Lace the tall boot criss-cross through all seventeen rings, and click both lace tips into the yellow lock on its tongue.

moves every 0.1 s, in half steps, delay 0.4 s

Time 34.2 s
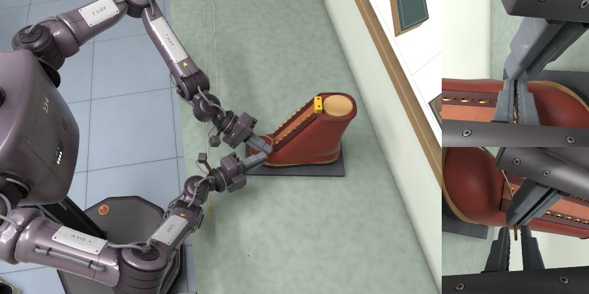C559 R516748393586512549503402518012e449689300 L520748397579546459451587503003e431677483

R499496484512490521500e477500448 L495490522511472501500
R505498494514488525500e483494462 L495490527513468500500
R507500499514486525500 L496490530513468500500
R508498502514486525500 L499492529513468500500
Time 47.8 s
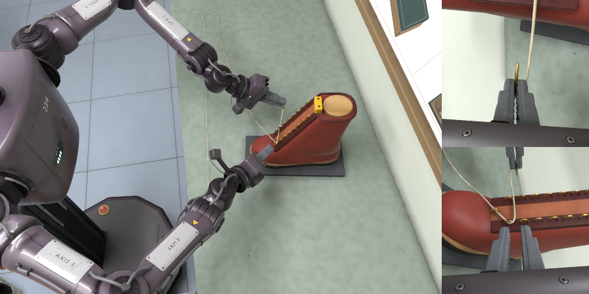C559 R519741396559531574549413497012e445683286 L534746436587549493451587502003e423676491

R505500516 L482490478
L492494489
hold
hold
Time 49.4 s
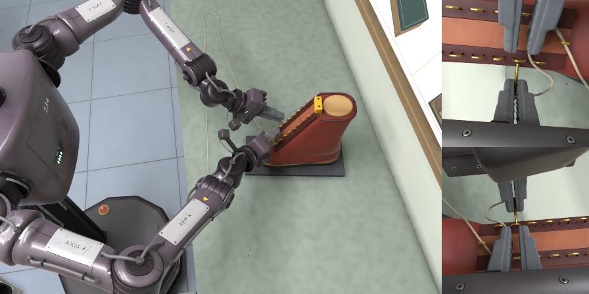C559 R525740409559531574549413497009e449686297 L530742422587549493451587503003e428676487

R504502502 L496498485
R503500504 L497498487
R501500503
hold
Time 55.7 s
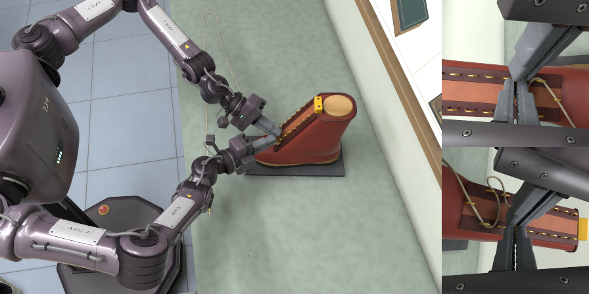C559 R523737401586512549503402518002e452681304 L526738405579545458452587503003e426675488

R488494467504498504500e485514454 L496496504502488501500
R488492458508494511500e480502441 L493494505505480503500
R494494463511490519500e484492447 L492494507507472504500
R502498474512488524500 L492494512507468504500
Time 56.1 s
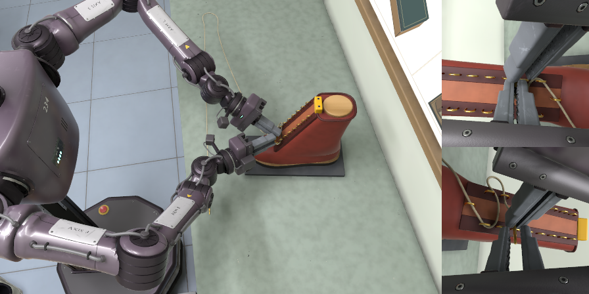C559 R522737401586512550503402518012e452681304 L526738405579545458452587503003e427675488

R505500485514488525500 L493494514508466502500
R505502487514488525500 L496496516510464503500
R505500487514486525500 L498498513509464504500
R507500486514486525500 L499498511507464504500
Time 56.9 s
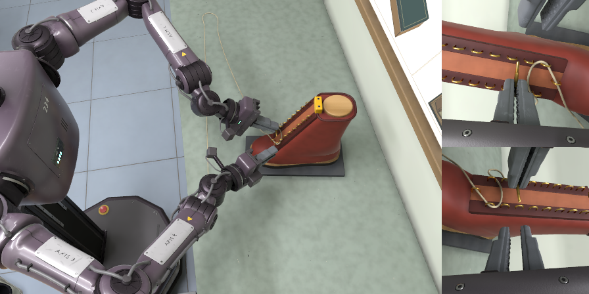C559 R522736390573525564529404504012e445679285 L525736410586551497449586490003e433677482

R502498496504496509500
R498498499502498505500
hold
R498500499
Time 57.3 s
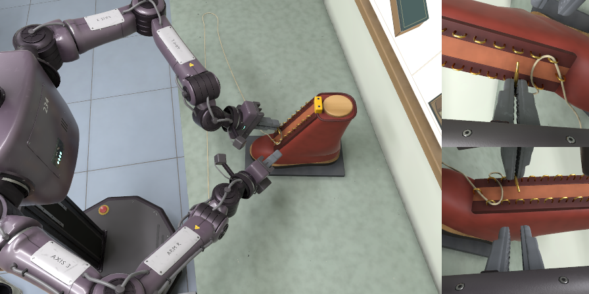C559 R524737388562530572545411499012e443678283 L526736412583552520450585483003e439685471

hold
hold
hold
R496498503500500500497 L507500499
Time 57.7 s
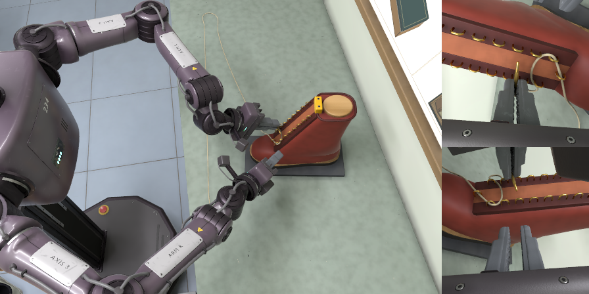C559 R525737387559531574549413497012e443678282 L525736412582552523451585482003e440687469

R497498505 L514502498500498500500
R500498509 L513504493
R502496510 L508502488
R500494513 L505500489496506498500
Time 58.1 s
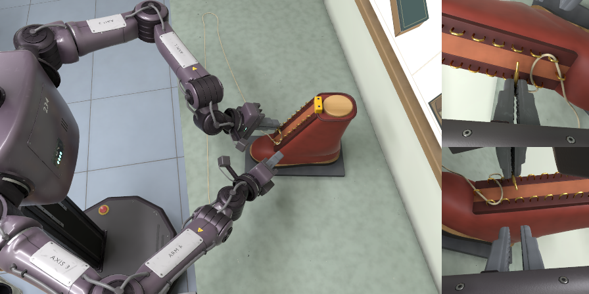C559 R525737387559531574549413498012e443678282 L526736412582552523451585482003e440687469

R500494518 L504498488495512497500
R502494523 L503498490497518496500
R503494526e512500524 L504498488500524496500
R504496527e513500527 L505498489502528496500
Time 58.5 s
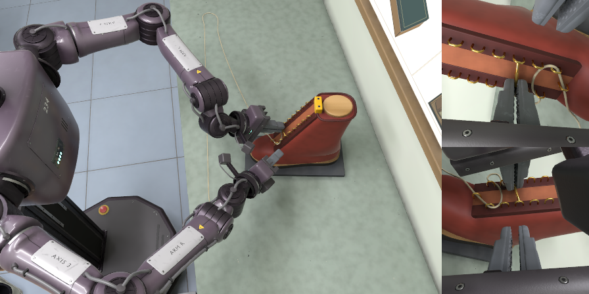C559 R525737389559531574549413498008e444678283 L529738410582553523451585482003e441687467

R504496527e512504526 L504496488504530496500
R506498523e512506529 L503496490506530496500
R507500517 L502496492505528498500
R506502514 L499496493503518499500
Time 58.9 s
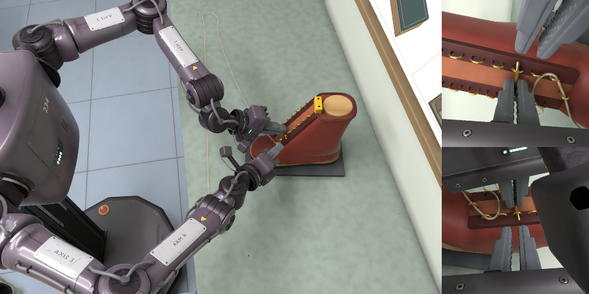C559 R526736394559531574549413498008e446678287 L530738408586550510451586488003e440681471

R508502511
R505502507
R504502502
hold
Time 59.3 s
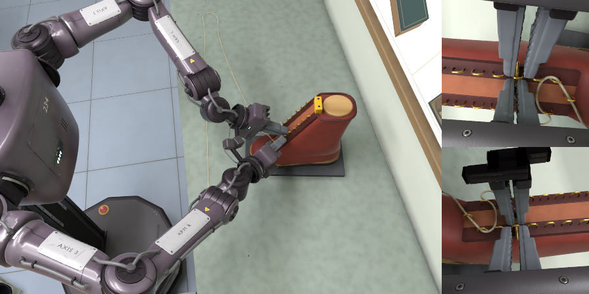C559 R528736399559531574549413498008e448679292 L532737406587549494451587502003e437673476

hold
R496498500501500498492
hold
R498498499
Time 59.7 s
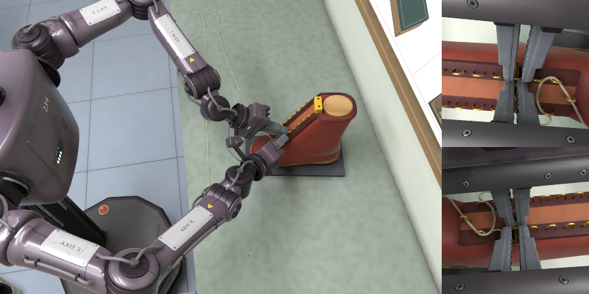C559 R530737401559531574549413498008e449680294 L532737406587549493451587503003e437673477

hold
hold
hold
hold
hold
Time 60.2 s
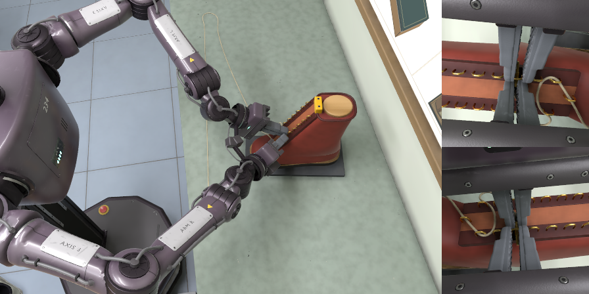C559 R529737401559531574549413497008e449680294 L531737406587549493451587502003e437673477

L498498499500500500510
L498498499500500500506
hold
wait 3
L493496501
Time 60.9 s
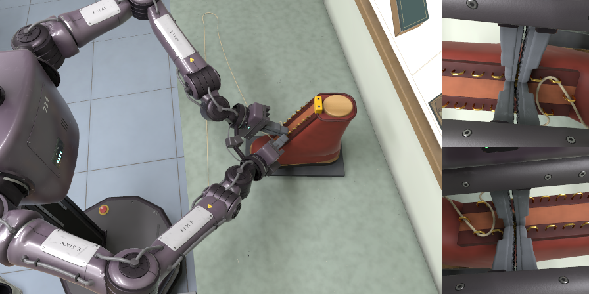C559 R530737401559531574549413497002e449680294 L531737406587549493451587503003e437673477

L481490502
R496498494 L475486501
R496498485 L472484502
R496496480 L479486503500500500508
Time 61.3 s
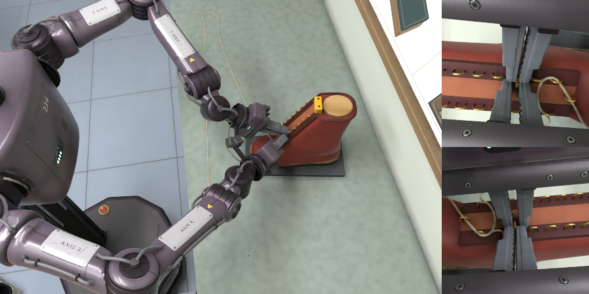C559 R530737401559531574549413497002e449680294 L531737406587549493451587503008e437673477

R496496480 L489492499
R498496481
R499496479 L498500499498502499500
R498496481 L497498501498504499500
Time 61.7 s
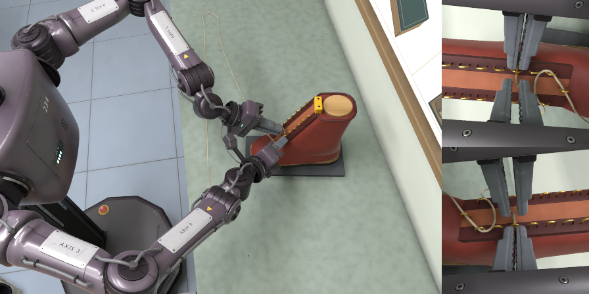C559 R529737399559531574549413497002e448680293 L526734406587549493451587502008e435672479

R496496480 L496496500498506499500
R496494480 L496498500496508500500
R497492479 L496498500496508500500
R497492483499504506500 L496496498496510500500e496492507
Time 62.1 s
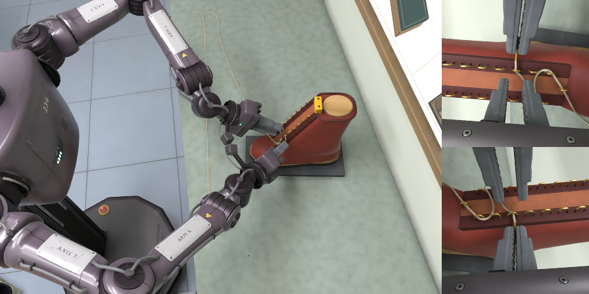C559 R530736395559531574549413497002e447679290 L526734406587549491451587502016e434672480

R495490488498510517500e501478498 L497498496493512501500
R493488492498512526500 L498496495493512501500
R493490492499514529500 L496496491493512501500
R493492492499514529500 L497492479493512501500
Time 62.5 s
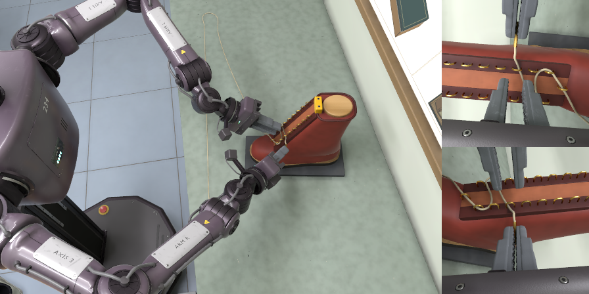C559 R529736390560531574549413497002e445679286 L525734406586548485452587503016e432671483

R495488493497514528500 L502486465494512499500
R495490493497514528500 L504486457496508500500
R493490492499514529500 L503490459497506501500
R493490492499512529500 L505492464
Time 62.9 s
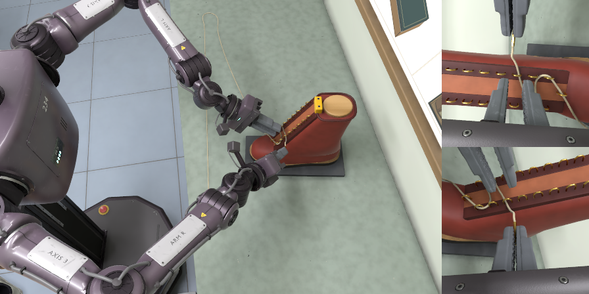C559 R528734389559543568564424492002e445674285 L525733404584548474451587502016e430670485

R495490493499512524500 L503494468
R496494496498508517500 L500496478
hold
hold
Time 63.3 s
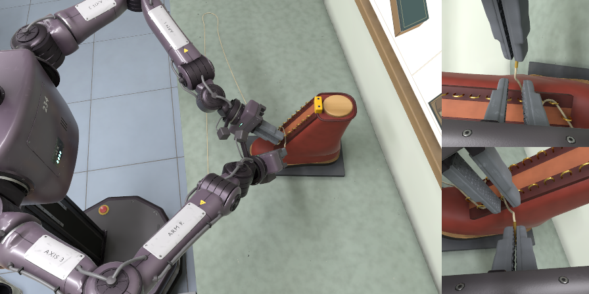C559 R527732387555556561578440485002e445670286 L527731396582547468451587503016e433670482

hold
hold
L503504495498500499496
L507508490
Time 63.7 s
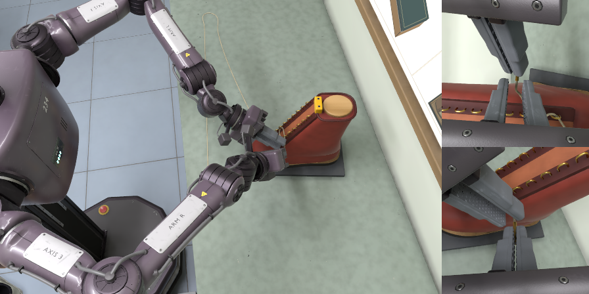C559 R527731386552563558583448482002e446667287 L527731392582547468451587503016e435670479

L509508491
L509504496
hold
hold
L497496501500500500488
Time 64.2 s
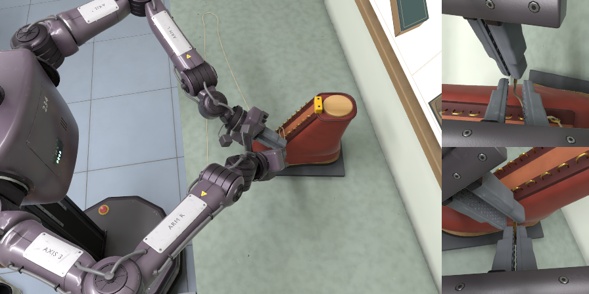C559 R527731386552562558583448482002e446667287 L528732391582547467451587502015e436671478

hold
hold
hold
R496498498500502500510
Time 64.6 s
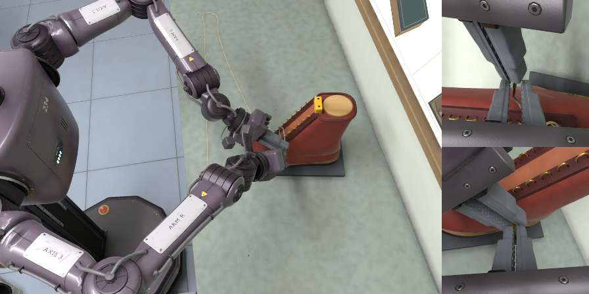C559 R527731386552562558583448482002e446667287 L529733390582547467451587502012e437672477

Re504496509
Le507496495
hold
L496498498
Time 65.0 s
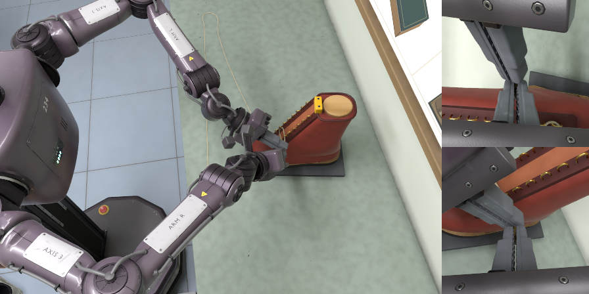C559 R527731386552562558583448482002e446667287 L530732390582547467451587502003e437672477

hold
R494496486
R485492459
R481506448500496496500 L496490489496498500500
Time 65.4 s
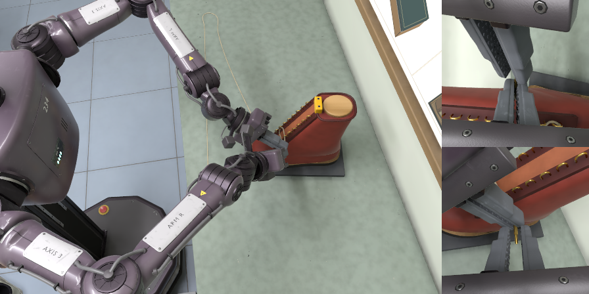C559 R527731386552562558583448481012e446666287 L530732390582547467451587502003e437671477

R481538457500492487500 L496476473487494500500
R485548472501490480500 L496466467479490501500
R493528487502490479500 L500458469475490501500
R495508497501488476500e494514490 L505452473475490501500
